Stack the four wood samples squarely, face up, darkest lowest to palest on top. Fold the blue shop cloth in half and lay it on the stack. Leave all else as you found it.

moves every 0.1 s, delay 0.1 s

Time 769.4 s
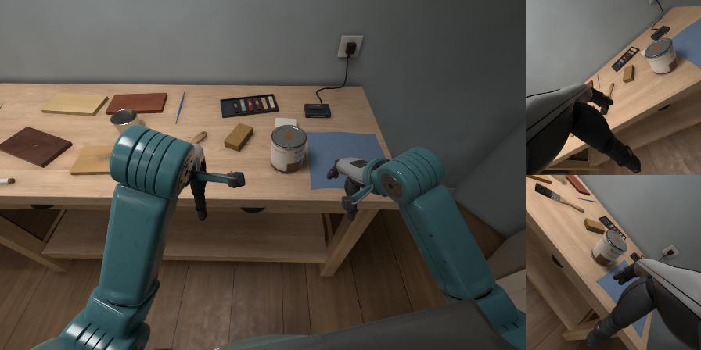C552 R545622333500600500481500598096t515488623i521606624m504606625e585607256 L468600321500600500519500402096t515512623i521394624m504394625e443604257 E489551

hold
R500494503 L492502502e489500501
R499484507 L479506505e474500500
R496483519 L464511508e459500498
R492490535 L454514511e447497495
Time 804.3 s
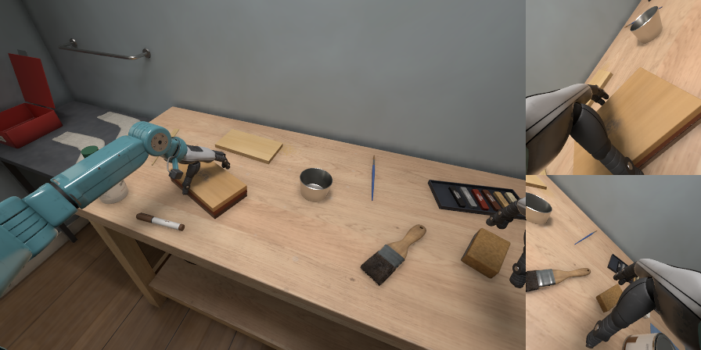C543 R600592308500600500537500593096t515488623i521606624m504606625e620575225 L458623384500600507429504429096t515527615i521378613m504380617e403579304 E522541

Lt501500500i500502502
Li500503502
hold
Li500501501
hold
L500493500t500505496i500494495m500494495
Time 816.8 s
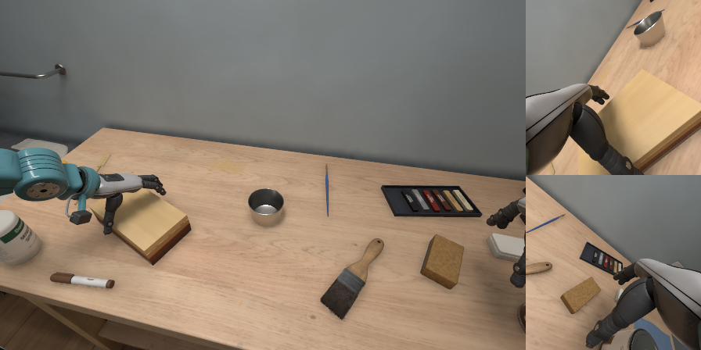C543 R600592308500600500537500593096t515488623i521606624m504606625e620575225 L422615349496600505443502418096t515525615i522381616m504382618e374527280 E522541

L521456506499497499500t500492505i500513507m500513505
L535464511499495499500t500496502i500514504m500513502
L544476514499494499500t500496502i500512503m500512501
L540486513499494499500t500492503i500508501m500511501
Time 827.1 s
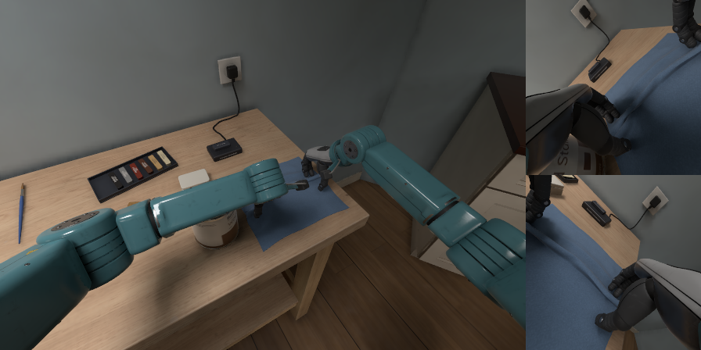C546 R535628375500600502454499589043t515513624i521574625m504569625e580582289 L491628352500600502546502411039t514486624i521433626m504432625e437580294 E500545

Ri500496500m500495500 Lt501494500i500507500m500505500
Rt500506500i500496500m500495500 Lt500494500i500507500m500505500
Rt500506500i500495500m500495500 Lt500494500i500507499m500505500
Rm500495500 Lt500493500i500507499m500505500
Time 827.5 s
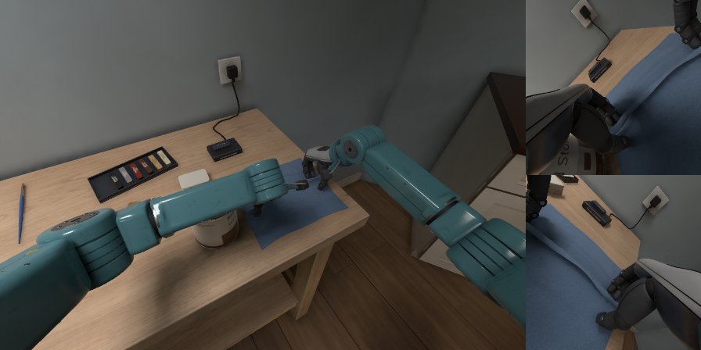C546 R535628375500600501455499589036t515515624i521568625m504563625e580582289 L491628352499600502546502411027t515482624i521440626m504438625e437580294 E500545

Rt501506500i500496500m500495500 Lt500493500i500506500m500505500
Rt501507500i500495500m500495500 Lt500493500i500505500m500505500
Rm500495500 Lt500492500i500506500m500505500
Rt500507500i500495500m500495500 Lt500492500i500506499m500505500
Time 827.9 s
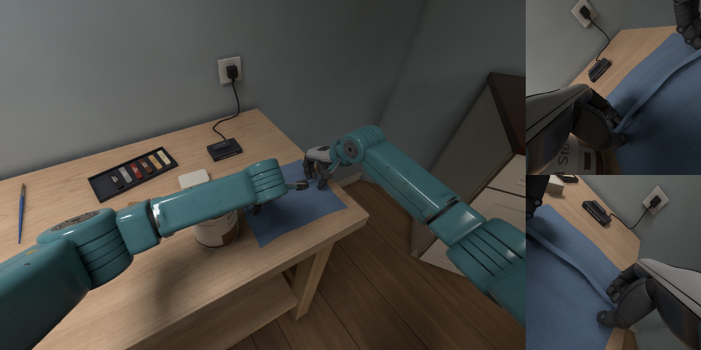C546 R535628375500600501455499589027t515518624i521563625m504557625e580582290 L491628352500600502545502411016t515477625i521447626m504445626e437580294 E500545

Rt500507500i500495500m500495500 Lt500491500i500505499m500506500
R500505501t500508500i500495500m500495500 Lt500491500m500506500
Rt500508500i500495500m500495500 Lt500491499m500505499
Rt500509500i500495500m500495500 Lt501491499
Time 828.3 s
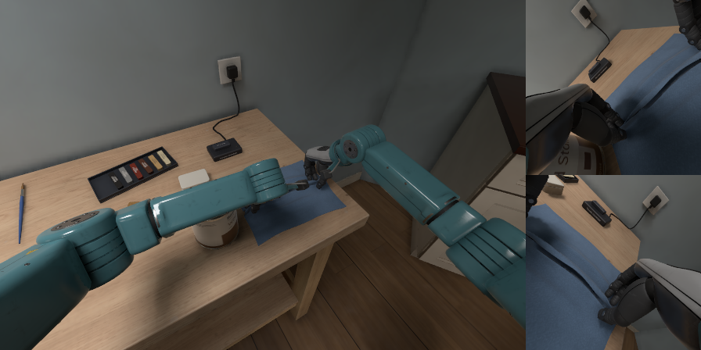C546 R535628375500600501455499589017t515523625i521557625m504551626e579582290 L491628352500600502545502411002t515469625i521452625m504451626e437580294 E500545

Rt501509500i500495500m500496500
Rt501510500i500495500 Lt501484496i499508497m500504498
Rt501510499i500494499 Lt503473490i498516493m501508496
Rt500511499i500494499 Lt504465484i496521489m501512494
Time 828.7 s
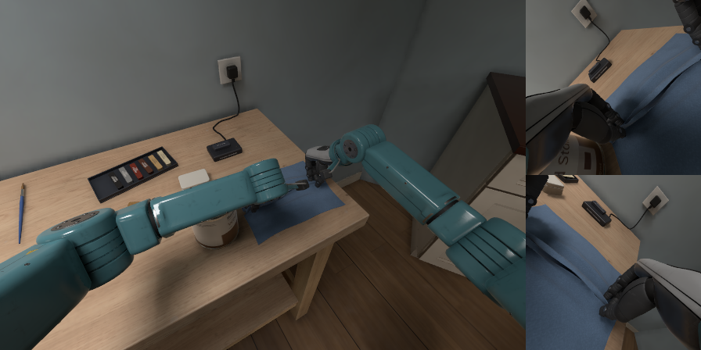C546 R535628375500600501455499589006t515528626i521552626m504547626e579582290 L491628352499600502545502411000t515467626i522452625m504452626e437580294 E500545

Rt500511499
Rt501511497i500495498m500497498
Rt502523492i499488495m500493496 Lt504465484m500511493
Rt504534485i497481490m501490494
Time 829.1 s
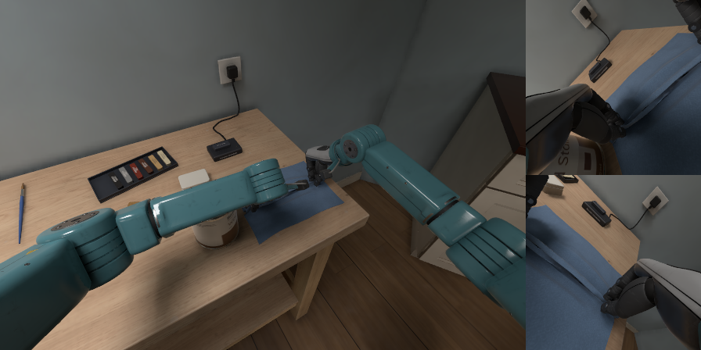C546 R535628375500600501454499589000t515533626i521547624m504547625e580582290 L491628352499600502546502411000t515466625i522453625m505453626e437580294 E500545

Rt504536484i495482490m501490494
Ri494484491 Lt504465484
Ri496482490
Ri496481490m500490494
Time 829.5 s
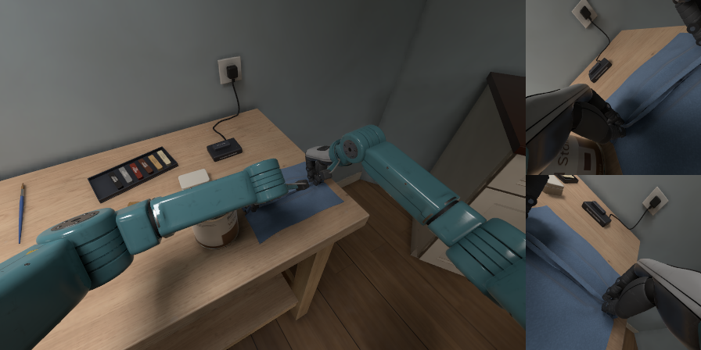C546 R535628375500600502454498589000t514535625i522547624m505546625e579582290 L491628352499600502546502411000t515466625i522453625m504454625e437580294 E500545

hold
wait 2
R502493500500500500500 L499492500e497494504
R502480500501501501500 L499479500501501501500
R501467501 L500468500502501501500
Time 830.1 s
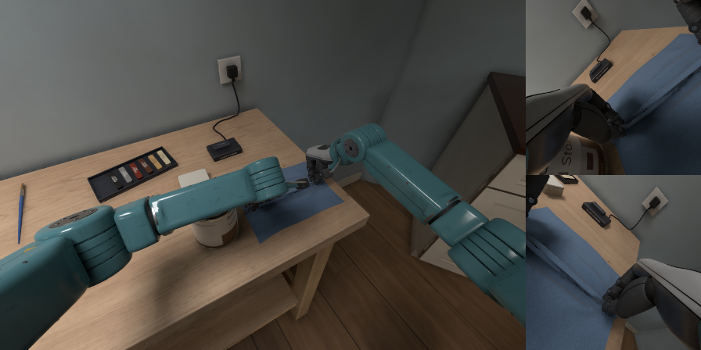C546 R535626374500600502455498589000t514535625i521547624m505546625e580581289 L490625351499600502545502411000t515466625i522453625m504454625e437579294 E500545

R500463499502501501500 L500464499502501501500
R500462500502501501500 L500463500502502501500
R501463501502502501500 L500464500502502501500
R501463500502502501500 L500464500502501501500e499482508
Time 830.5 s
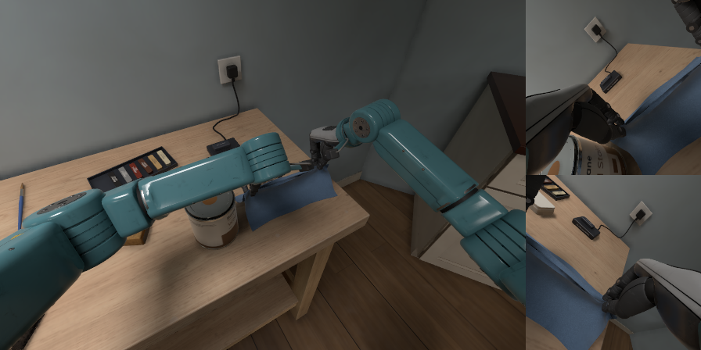C546 R535610375498600505456495590000t514535625i521547624m505546625e583578290 L490610351498600506543506410000t516466625i522453625m504454625e435574297 E500545

R500463499502501501500 L500463500502501502500e499479509
R500463500502501501500 L500463499e498474510
R501464500502501501500 L500464499501501501500e496468510
R501464500502501501500 L499464500502502501500e495463510
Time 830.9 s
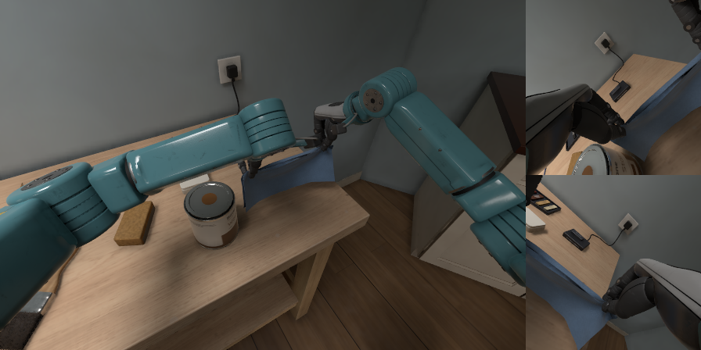C546 R535594374496600508459491591000t514535625i521547624m505546625e585573292 L490594351496600508542509410000t516466625i522453625m504454625e435565301 E500545

R500463499502502501500 L499464500502502501500e495462508
R499463498502502501500 L499464499502502501500e495461506
R499463495503503501500 L497464497503503502500e492460504
R496467486504505501500 L492466493504506502500e484462501
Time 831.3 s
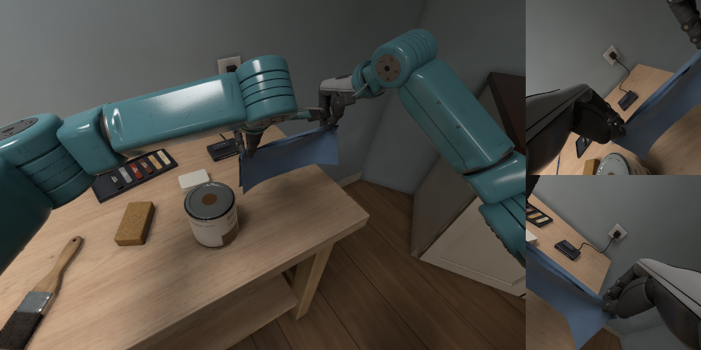C546 R535578374495599512461487591000t514535625i521547624m505546625e586567295 L490579351495599512539513409000t516466625i522453625m504454625e433549304 E500545

R493470477506507502500e509496498 L487469490506508501500e475465497
R490478468507510502500 L484475487507510501500e468469493
R488486462507512502500 L482482485507511502500e467477491
R486491459507512501500 L481488485507512502500e466488490
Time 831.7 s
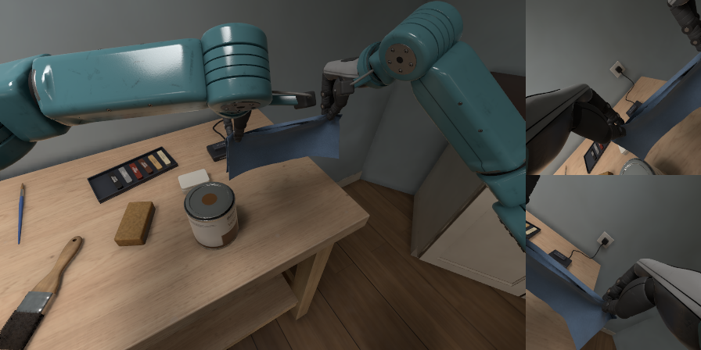C546 R531567363495597522473478594000t514535625i521547624m505546625e589565294 L484567347495597522527523406000t516466625i522452625m504454625e423534303 E500545

R486493459507512501500 L480491485507512502500e465493488
R485493459507512501500 L480491485507512501500e465497486
R486493459507512502500 L481492484507512501500
R488495466506510501500 L484495487506510502500
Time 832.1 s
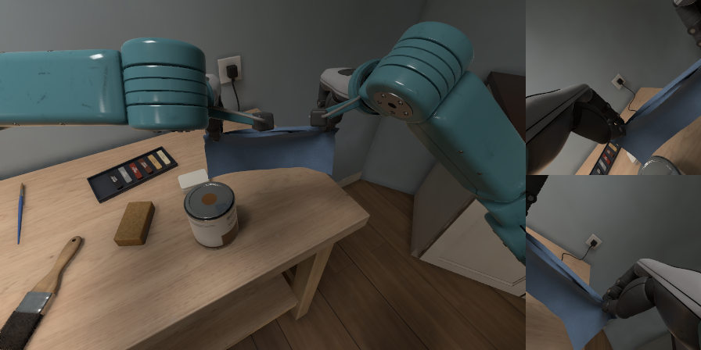C546 R526563346497594533490466594000t514535625i521547624m505546625e588568293 L476562341498594534509534406000t516466625i522452625m504454625e408530298 E500545

R491497475504508500500 L488496491504507501500
R495499487 L494498496
R499500495500501500500
L500500500500500501500
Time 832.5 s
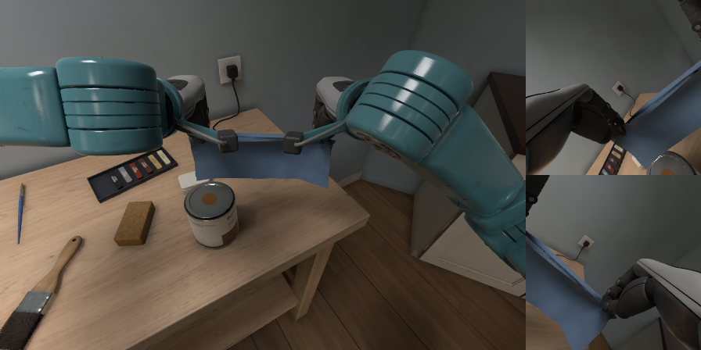C546 R523561338500592539499461592000t514535625i521547624m505546625e583569295 L472561337500592539501539408000t516466625i522452625m504454625e399531293 E500545

hold
R500500501
hold
hold
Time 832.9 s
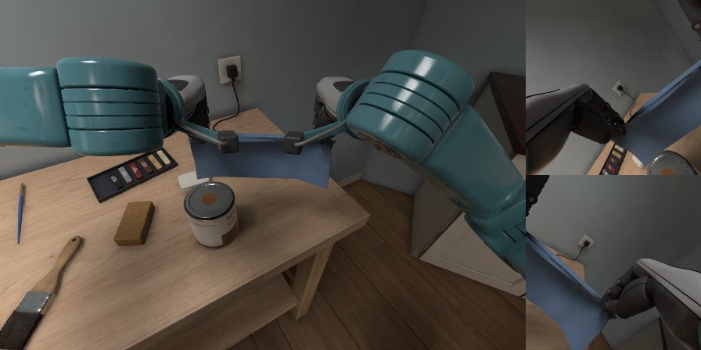C546 R523561338499592538499461592000t514535625i521547624m505546625e583569295 L472561337499592539500539408000t516466625i522452625m504454625e399531293 E500545

hold
hold
hold
hold
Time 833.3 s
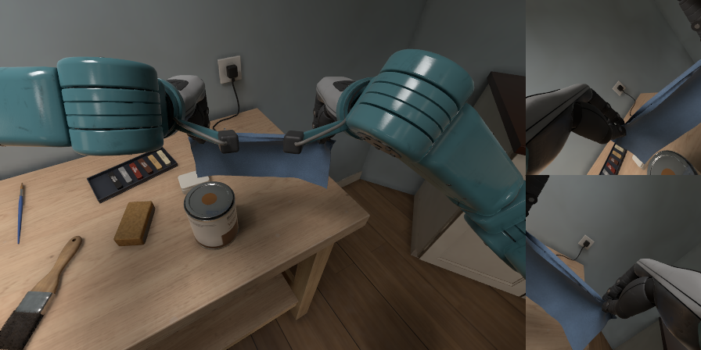C546 R523561338499592538499462592000t514535625i521547624m505546625e582569295 L472561337499592539500539408000t516466625i522452625m504454625e399531293 E500545

hold
hold
hold
B499502500
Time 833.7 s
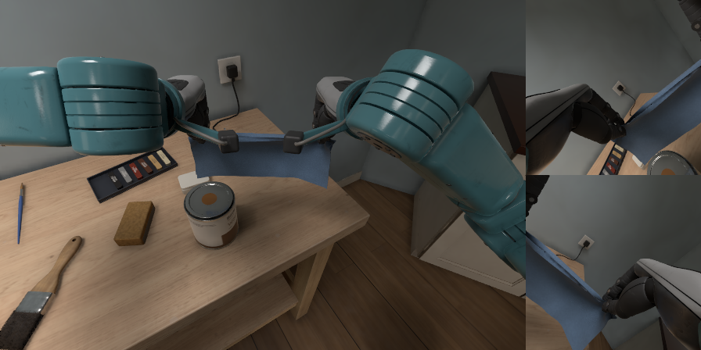C546 R523561338499592538499462592000t514535625i521547624m505546625e582569295 L472561337499592539500539408000t516466625i522452625m504454625e399531293 E500545

B498505501
B495510503
B492515505
B489520506
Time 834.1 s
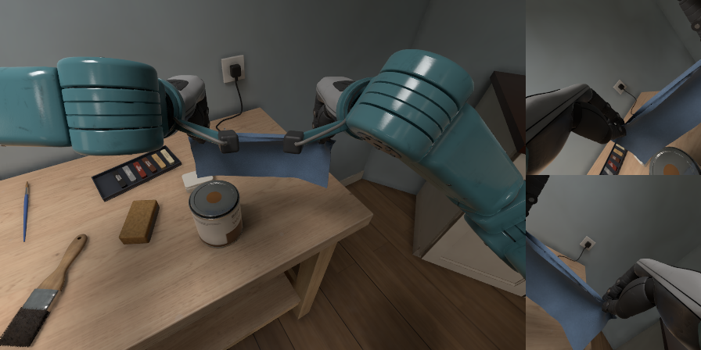C546 R523561338499592538499462592000t514535625i521547624m505546625e583569295 L472561337499592539500539408000t516466625i522452625m504454625e400530294 E500545

B487525507
B484530508
B482534510
B480538511
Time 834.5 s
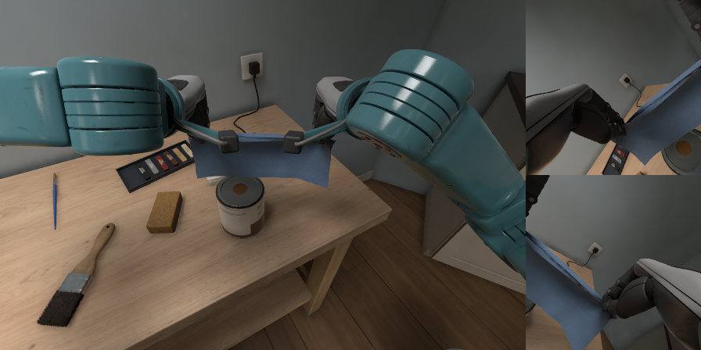C546 R523561338499592538499462592000t514535625i521547624m505546625e584569296 L472561337499592539500539408000t516466625i522452625m504454625e401530294 E500545

B477542512
B475546513
B474549515
B472552516
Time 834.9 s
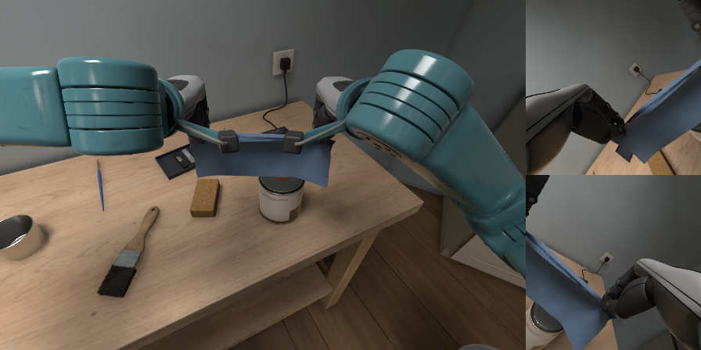C546 R523561338499592538499462592000t514535625i521547624m505546625e586569296 L472561337499592539500539408000t516466625i522452625m504454625e402531295 E500545

B470555516
B469558516
B468560517
B467561518
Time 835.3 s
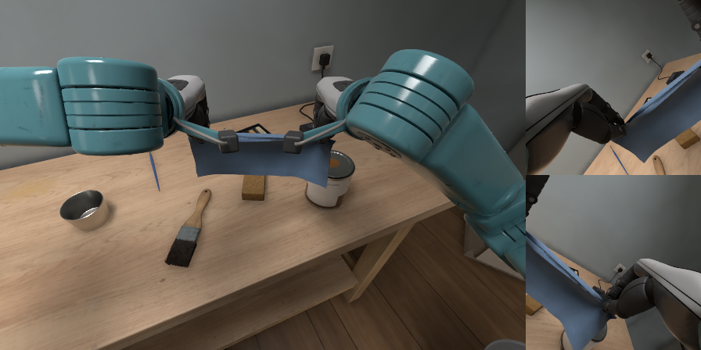C546 R523561338499592538499462592000t514535625i521547624m505546625e586569296 L472561337499592539500539408000t516466625i522452625m504454625e403531296 E500545

B466562519
B466563519
R500500499 B465563518
B465564518
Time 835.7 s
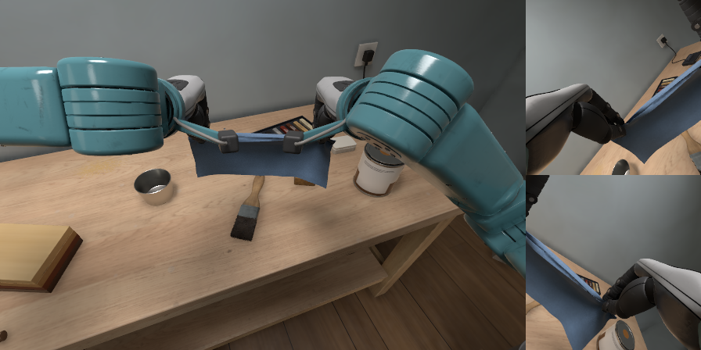C546 R523561338499592538499462592000t514535625i521547624m505546625e587569296 L472561337499592539500539408000t516466625i522452625m504454625e403531296 E500545

B466564519
B466562519
B467561518
B468560517
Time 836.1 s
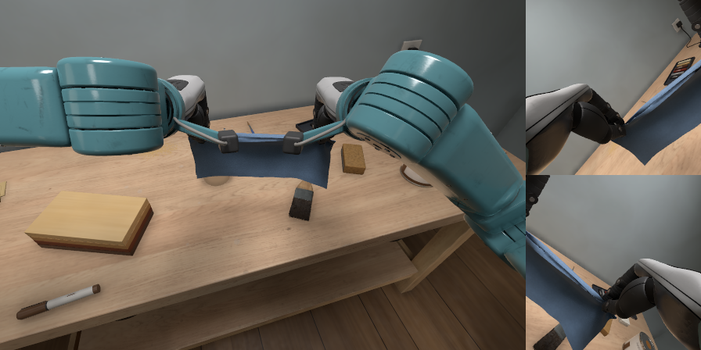C546 R523561337500592538499462592000t514535625i521547624m505546625e587569296 L472561337499592539500539408000t516466625i522452625m504454625e403531296 E500545

B469558517
B470555516
B471553515
B473550514
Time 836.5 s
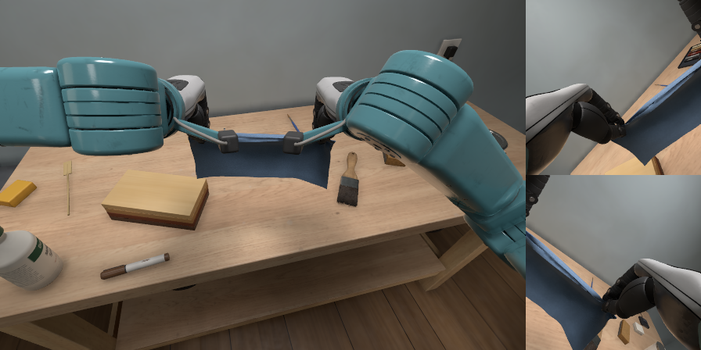C546 R523561337500592538499462592000t514535625i521547624m505546625e586569296 L472561337499592539500539408000t516466625i522452625m504454625e403531295 E500545

B475546514
B478542513
B480539511
B482535510
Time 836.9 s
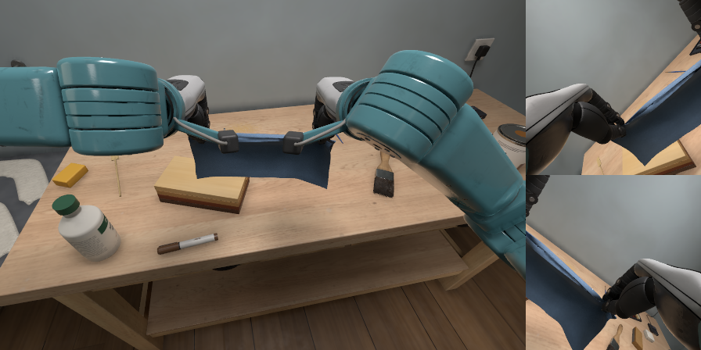C546 R523561337500592538499462592000t514535625i521547624m505546625e585569296 L472561337499592539500539408000t516466625i522452625m504454625e402531295 E500545

B484530509
B486525507
B489521506
B492516505
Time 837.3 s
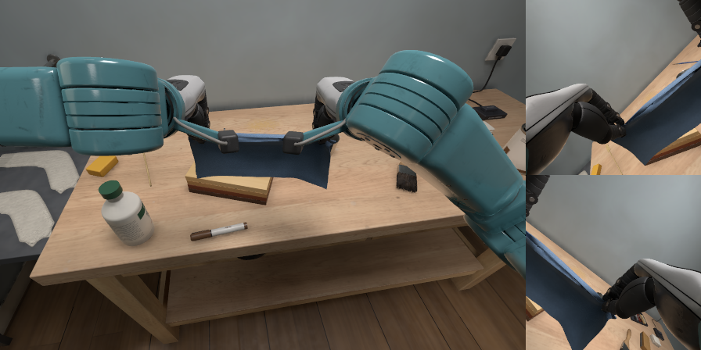C546 R523561337500592538499462592000t514535625i521547624m505546625e584569296 L472561337499592539500539408000t516466625i522452625m504454625e401531294 E500545

B494511503
hold
hold
hold
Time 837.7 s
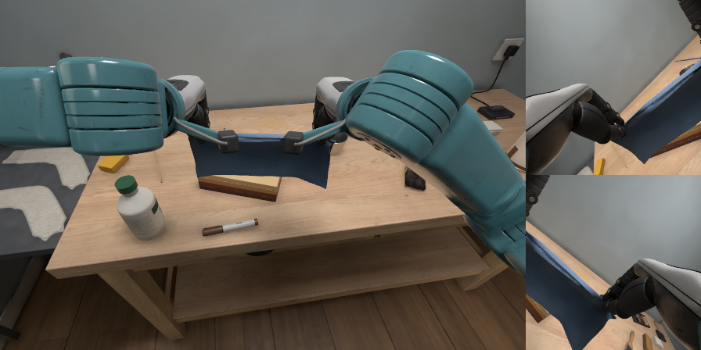C546 R523561337500592539499461592000t514535625i521547624m505546625e583569295 L472561337499592539500539408000t516466625i522452625m504454625e399531294 E500545

hold
hold
hold
hold
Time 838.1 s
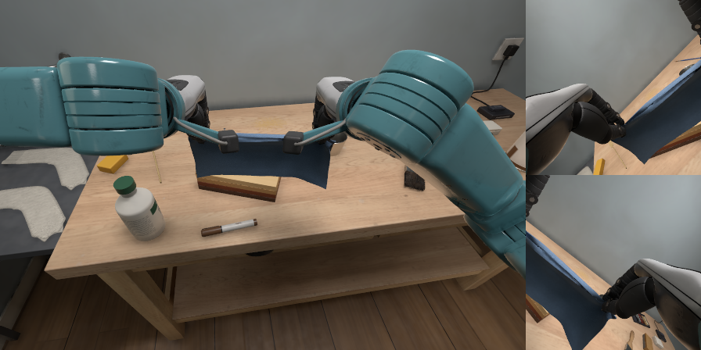C546 R523561337499592538499462592000t514535625i521547624m505546625e583569295 L472561337499592539500539408000t516466625i522452625m504454625e399531293 E500545

hold
hold
hold
L500500500
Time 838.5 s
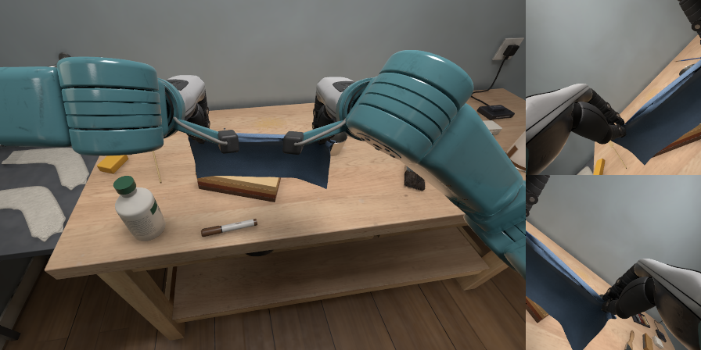C546 R523561337499592538499462592000t514535625i521547624m505546625e582569295 L472561337499592539500539408000t516466625i522452625m504454625e399531293 E500545

hold
R500500500
hold
R499500501 L499500501
R492500507498503500500 L493500511499503500500
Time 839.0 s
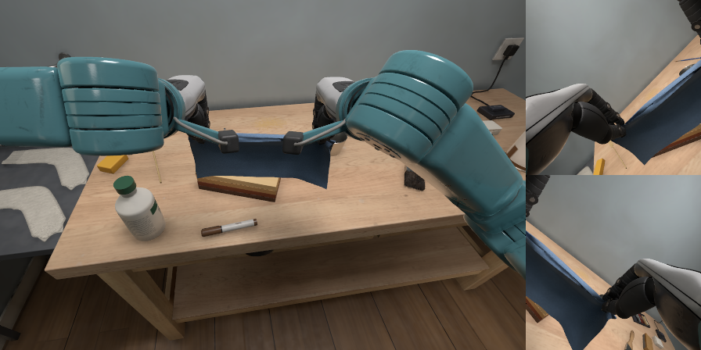C546 R523561337499592538499462592000t514535625i521547624m505546625e582569295 L472561337499592539500539408000t516466625i522452625m504454625e399531293 E500545

R482499514497506500500 L485500523497506500500
R473499521496509500500e471480515 L478500532496508500500
R469499525495510500500e470471516 L475500537495509500500
R471501528495510501500e471470514 L475500539495509500500
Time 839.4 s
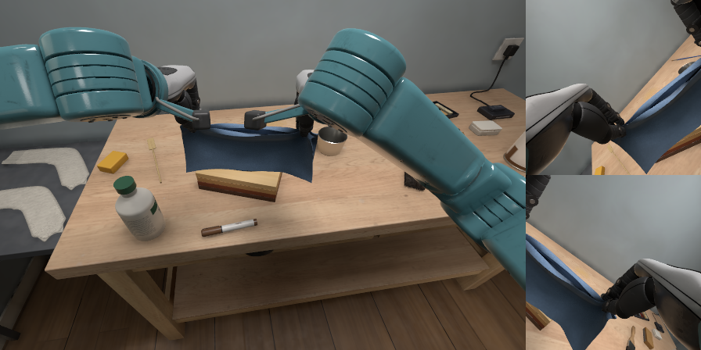C546 R515561344503594533509466594000t514535625i521547624m505546625e574565299 L466561347502594534492534406000t516466625i522452625m504454625e393532289 E500545

R474504530496510501500e474472510 L477501540495510500500
R483509533498508500500e484475507 L481504541497509500500
R492513535499504500500e494481504 L487509542498507499500
R501518535501502501500e500493501 L497516541500504499500
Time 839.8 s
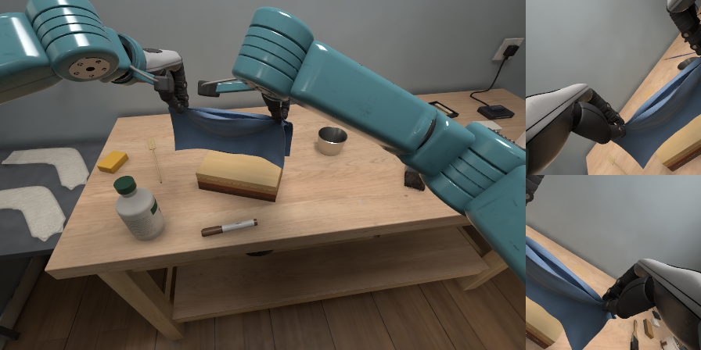C546 R506564357508596527521472593000t514535625i521547624m505546625e563552304 L457562364505596528480528406000t516466625i522452625m504454625e389533286 E500545

R506520534e502502499 L504520540
R508522534502500500500e501506499 L507523539503501500500
R509522533502499500500 L509525538503500500500
R509522533503499500500 L509525538503500499500
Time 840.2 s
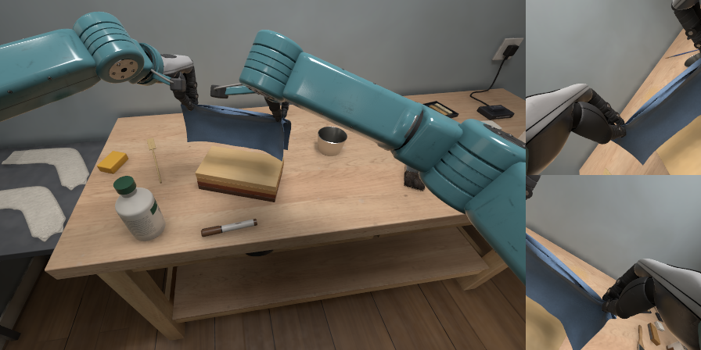C546 R507572372508595529523470593000t514535625i521547624m505546625e562551304 L458571381507596528477529407000t516466625i522452625m504454625e396537292 E500545

R509521532 L509523537503500499500
R507518527502500500500 L508520531503500500500
R505513520502500500500 L506515523
R503508511 L503509513
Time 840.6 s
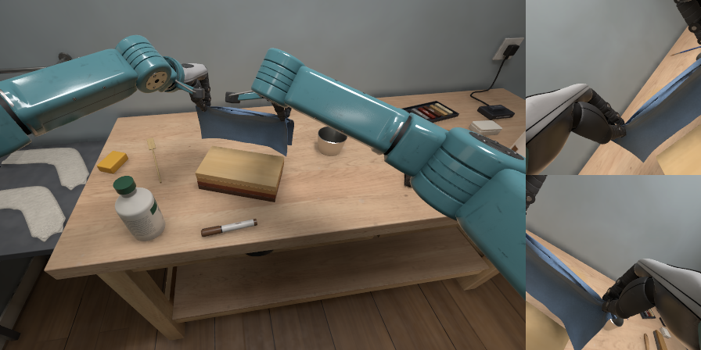C546 R510580384508595531523468592000t514535625i521547624m505546625e560554304 L462580395507595531478532408000t516466625i522452625m504454625e408543299 E500545

hold
L500500501
L500499500501500500500
hold
